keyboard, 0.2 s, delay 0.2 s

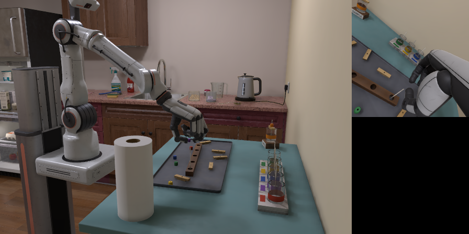R 56 353 1091, 9 100 -1, 98 -9 -18, 5, tips 24 48 155, 25 86 157, 9 62 105, -14 57 94, -30 55 85. Base. Camera 486, 0 22 98, 100 0 0

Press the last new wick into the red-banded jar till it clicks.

> d1 f21
